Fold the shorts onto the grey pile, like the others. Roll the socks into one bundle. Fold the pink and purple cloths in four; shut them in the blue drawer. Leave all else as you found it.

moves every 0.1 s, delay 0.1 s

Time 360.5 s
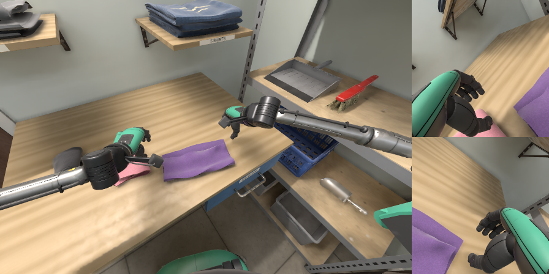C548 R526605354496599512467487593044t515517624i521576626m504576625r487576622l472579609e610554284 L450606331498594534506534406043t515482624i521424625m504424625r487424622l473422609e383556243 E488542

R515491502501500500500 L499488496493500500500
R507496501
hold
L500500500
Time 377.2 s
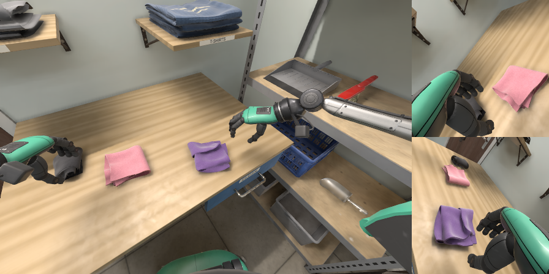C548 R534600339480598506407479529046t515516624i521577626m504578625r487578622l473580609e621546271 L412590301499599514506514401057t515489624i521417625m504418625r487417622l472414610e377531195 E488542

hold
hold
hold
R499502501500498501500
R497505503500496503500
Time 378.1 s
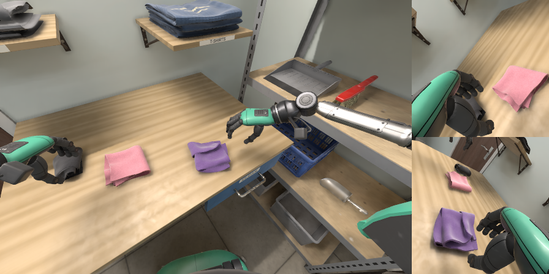C548 R530604341468595503407468515046t515516624i521577626m504578625r487578622l473580609e618552274 L412590301499599514506514401057t515489624i521417625m504418625r487417622l472414610e377531195 E488542

R491516505501487512500
R492517503502486512500
R493517502502486512500
R493517501501487512500
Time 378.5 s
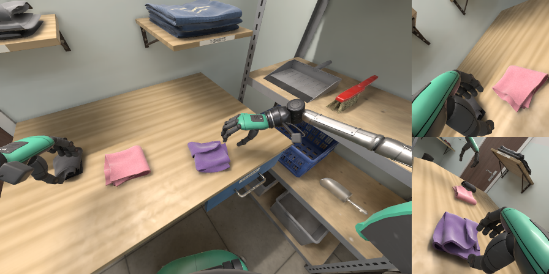C548 R526611343452588497412452497046t515516624i521577626m504578625r487578622l473580609e611562278 L412590301499599514506514401057t515489624i521417625m504418625r487417622l472414610e377531195 E488542

R494519499500488512500
R495520498499489512500
R495518497498490511500
R494514497498491510500
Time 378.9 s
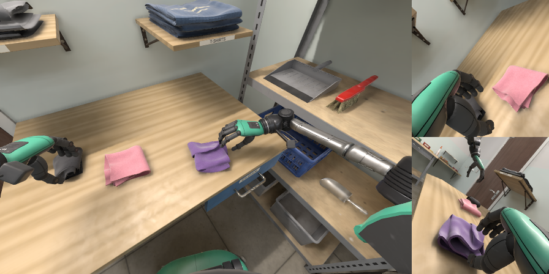C548 R524618342439578487423438485046t515516624i521577626m504578625r487578622l473580609e601571283 L412590301499599514506514401057t515489624i521417625m504418625r487417622l472414610e377531195 E488542

R493508498499494507500
R491503498
R490500497
R490499497
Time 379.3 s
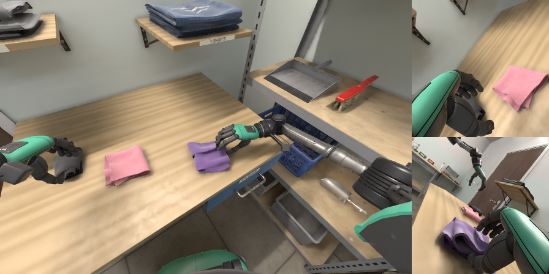C548 R520620341435574483428433481046t515516624i521577626m504578625r487578622l473580609e597575284 L412590301499599514506514401057t515489624i521417625m504418625r487417622l472414610e377531195 E488542

R491497497
R492495498
R495495499
R497497499e502496502
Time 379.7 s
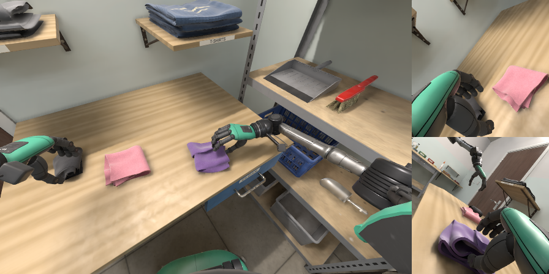C548 R517619340435574483428433481046t515516624i521577626m504578625r487578622l473580609e597575284 L412590301499599514506514401057t515489624i521417625m504418625r487417622l472414610e377531195 E488542

R499498500e502496502
hold
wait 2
R499500499t500504500i500498500m500499500r500494500l500494500
R497500499t501509499i500495499m500498499r500493500l500493500
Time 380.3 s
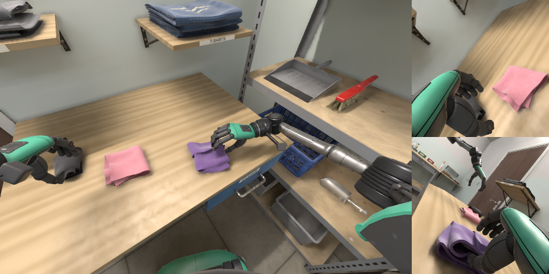C548 R517618340435574483428433481046t515516624i521577626m504578625r487578622l473580609e597574285 L412590301499599514506514401057t515489624i521417625m504418625r487417622l472414610e377531195 E488542

R497499499t500504500i500496500m500495500r500496500l500496500
R497499499t500507499i500496499m500498500r500496500l500497500
R497499499t499500500i500499500r500498500
Rt500499500m500499500r500498500l500498500
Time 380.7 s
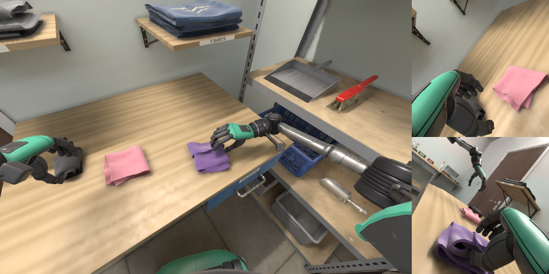C548 R516618339435574484428433481035t515523624i521573625m504574625r487572622l473574609e597574285 L412590301499599514506514401057t515489624i521417625m504418625r487417622l472414610e377531195 E488542

Rt501509498i500494499m500496499r500497500l500497500
R499500500t500500501i500499500m500498500r501500500l499500500
Rt500502500i500497500m500496500r500498500l500498500
Rt499498501i500499501m500496501
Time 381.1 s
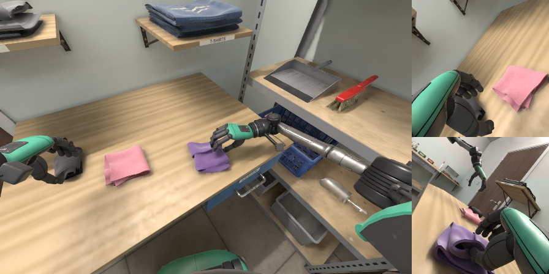C548 R515618339435574483428433481029t515526624i521569625m504572625r488569622l473572609e597574285 L412590301499599514506514401057t515489624i521417625m504418625r487417622l472414610e377531195 E488542

Rt500502500i500500501m499500500r500497500l500497500
Rt500508498i500497499m500499499r500497500l500496500
Rt500501500i500497500m500497500l500498500
Rt500503499i500497499m500498500r500497500l500496500
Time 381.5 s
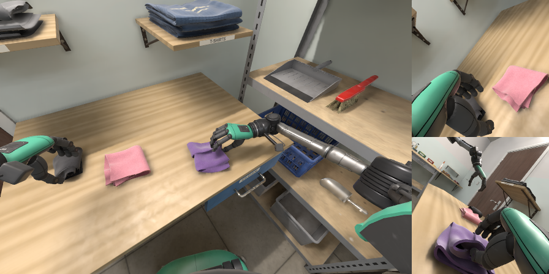C548 R515618339435574483428433481023t515530623i521567625m504569625r487566622l473568609e597574285 L412590301499599514506514401057t515489624i521417625m504418625r487417622l472414610e377531195 E488542

Rt501510497i500493498m500497499r500497500
Rt500499501i500499500m500497500r500500499l499500500
Rt500503500i500498500m500498500r500498500l500498500
Rt499494502i500503501m500500501r500502500l500502500
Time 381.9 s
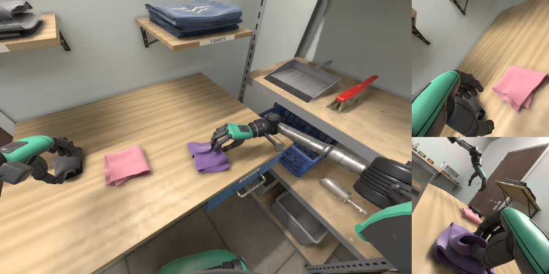C548 R515618339435574483428433481014t516535622i521562624m504566624r487564622l473566609e597574285 L412590301499599514506514401057t515489624i521417625m504418625r487417622l472414610e377531195 E488542

R500500500t500498501r500498500l500498500
Rt500504499i500498500m500498500r500497500l500497500
R500501500t500501500i500500501m500498500r500499500l500499500
Rt500503500i500499500m500499500r500498500l500498500
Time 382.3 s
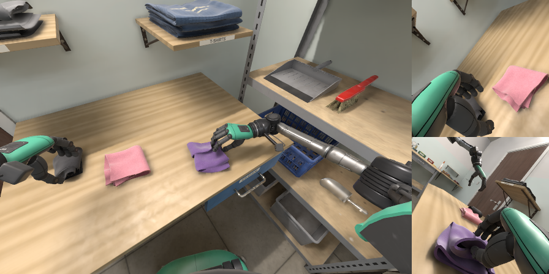C548 R515618339435574483428433481018t515532624i521564625m504565625r487562621l472564609e597574285 L412590301499599514506514401057t515489624i521417625m504418625r487417622l472414610e377531195 E488542

Rt501509498i500496499m500497499r500498500l500498500
Rt500499500i500499500m500499500r500499500l500499500
Rt500505498i500496499m500497499r500497500l500497500
Rt499496502i500499501m500497501r500499500l499500500
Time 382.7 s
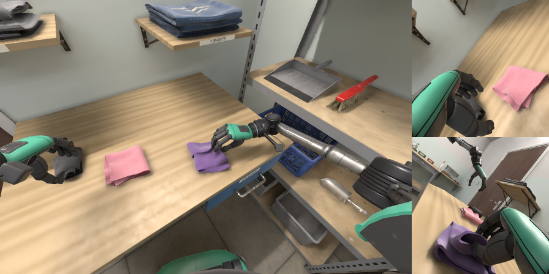C548 R515618339435574483428433481008t516538623i521561625m504562625r487560622l473562609e597574285 L412590301499599514506514401057t515489624i521417625m504418625r487417622l472414610e377531195 E488542

Rt500504500i500498500m500499500r500498500l500498500
Rt501512496i500494498m500497499r500498500l500498500
Rt503524490i499487495m500494497r500497500l500496500
Ri499489496r500497500l500497500
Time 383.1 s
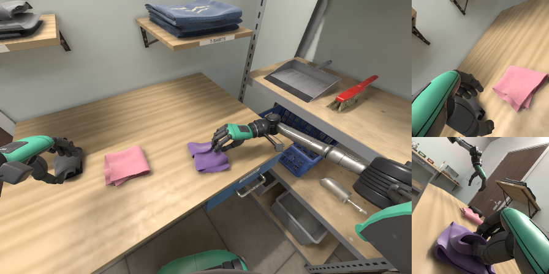C548 R515618339435574483428433481003t516540623i521558624m504560625r487558622l472560609e597574285 L412590301499599514506514401057t515489624i521417625m504418625r487417622l472414610e377531195 E488542

Rt503524489i499487495m501493498
Rt503525487i499485494m501493497
R500501500t503525487m501492497r500499500l500499500
Rt504526487i500484494r500499500
Rl500499500
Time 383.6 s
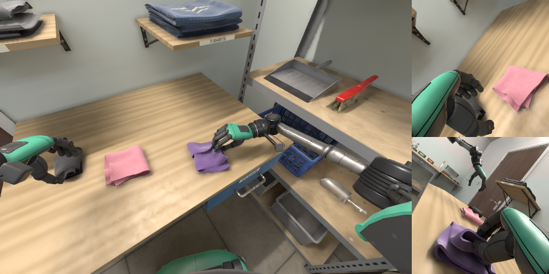C548 R515618339435574483428433481001t515543622i519558624m504558624r487555622l472557609e597574285 L412590301499599514506514401057t515489624i521417625m504418625r487417622l472414610e377531195 E488542

Rm500492497r500499500l500499500
Rt503526486i499483493m500491497r500499500l500499500
Rl500499500
Rt503527486r500499500
Ri499482493l500499500
hold
R500499499m500491496r500499500
R498497499500500498500
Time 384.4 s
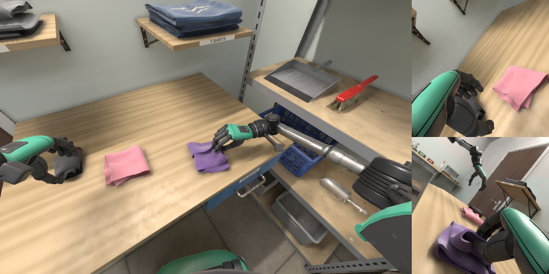C548 R515619339435574483428433481000t516542623i520558625m504558625r487553622l472555609e597574285 L412590301499599514506514401057t515489624i521417625m504418625r487417622l472414610e377531195 E488542

R495494499501500497500
R491490498501500495500
R488487497502500494500
R487485496502500493500t504528485
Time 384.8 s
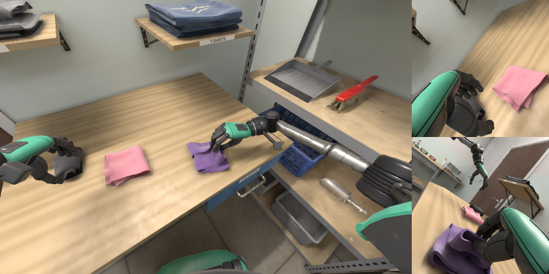C548 R512616339439578484425437481000t515542623i520558625m504557625r487552622l472555609e598573285 L412590301499599514506514401057t515489624i521417625m504418625r487417622l472414610e377531195 E488542

R487485497502500493500
R490488497501500494500
R493491498501500496500
Rl500499500
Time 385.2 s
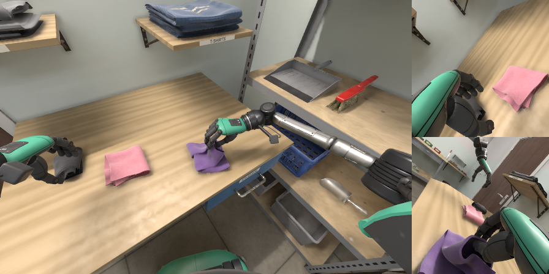C548 R508611337446583486419445479000t515542623i520558625m504557625r487552622l472555609e599570286 L412590301499599514506514401057t515489624i521417625m504418625r487417622l472414610e377531195 E488542

R499498500
hold
hold
hold
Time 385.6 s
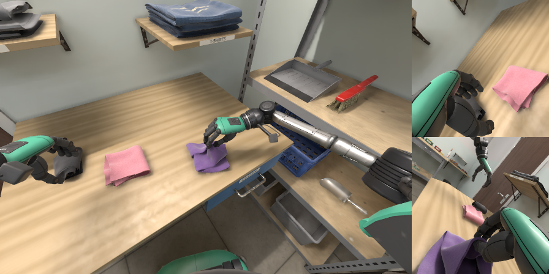C548 R507610337447584486419445479000t515542623i520558625m504557625r487552622l473554609e599569286 L412590301499599514506514401057t515489624i521417625m504418625r487417622l472414610e377531195 E488542

hold
R497496499500500498500
R493492498501500496500
R486485496502500494500
R481482495502500492500
R477482494502500490500
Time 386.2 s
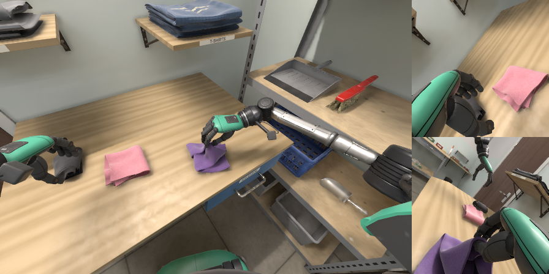C548 R505608337451586488417449478000t515542623i520557625m504557625r487552622l473554609e599567288 L412590301499599514506514401057t515489624i521417625m504418625r487417622l472414610e377531195 E488542

R475486494503500490500e493487514
R474493493503500491500
R473499492502500492500
R472504491502500492500
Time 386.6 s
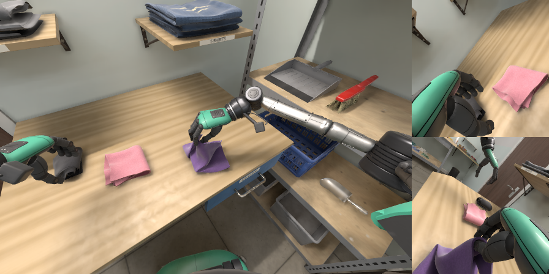C548 R494603334464593491410463476000t515542623i520557625m504557625r487552622l473554609e595563294 L412590301499599514506514401057t515489624i521417625m504418625r487417622l472414610e377531195 E488542

R472507491502500493500
R473509492502501494500i500482493
R474511492501501495500
R476513493501500496500
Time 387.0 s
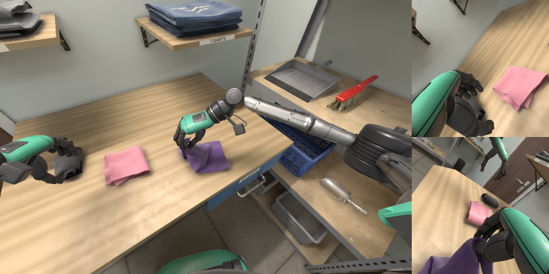C548 R484606330474596493407473476000t516542623i522557625m504557625r487552622l473554609e587563298 L412590301499599514506514401057t515489624i521417625m504418625r487417622l472414610e377531195 E488542

R477516493501500497500t503529485m501491496r500499500
R479518494501500497500e482503507
R479519493501500497500
R479519494
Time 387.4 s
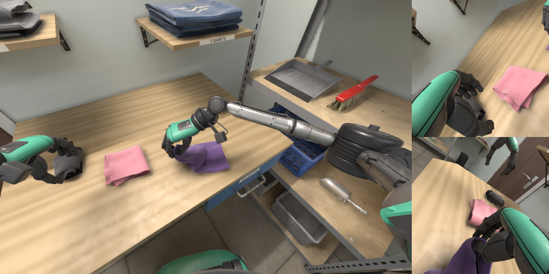C548 R475613328478597494406477476000t517542623i523557625m504557625r487551622l473554609e580565301 L412590301499599514506514401057t515489624i521417625m504418625r487417622l472414610e377531195 E488542

R479519494501500499500
R479518495
R481516494
R485512496
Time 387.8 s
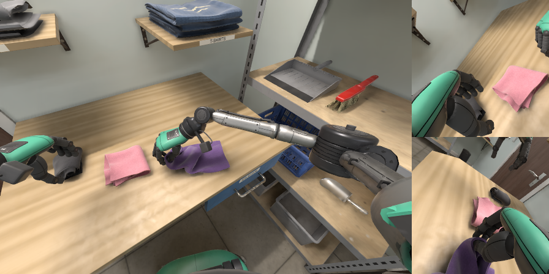C548 R467619326480598495405479475000t517542623i523557625m504557625r487551622l473554609e574568302 L412590301499599514506514401057t515489624i521417625m504418625r487417622l472414610e377531195 E488542

R490507497
hold
R499501499
hold
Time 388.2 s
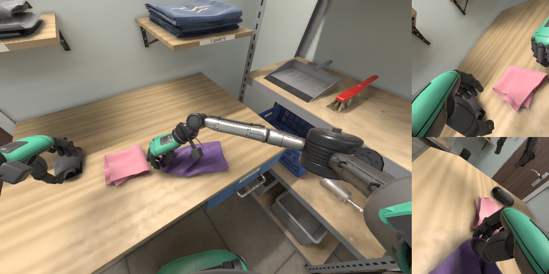C548 R463623324480598495405479475000t517542623i523557625m504557625r487551622l473554609e570570302 L412590301499599514506514401057t515489624i521417625m504418625r487417622l472414610e377531195 E488542

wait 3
R500499500
R499498500t502525488i497485494m500492497r500501500l500501500
R498496500t500509496i498494497m500498499r500506500l500505500
R498496499t499497500i498500499m500501500r500507500l500506500
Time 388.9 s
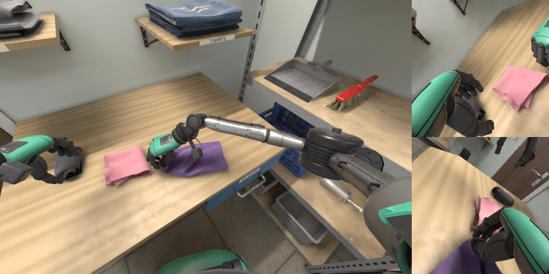C548 R462623324480598495405479476000t517542623i522557625m504557625r487551622l473554609e570570302 L412590301499599514506514401057t515489624i521417625m504418625r487417622l472414610e377531195 E488542

R498496499t499488501i499507500m500508500r500507499l498511500
R498497499t499492501i500503500m500503500r500504500l500504500
R498496500t499489501i500508501m500507501r500508500l500507500
R498496500t500496500i500503500m500502500r500505501l501503500
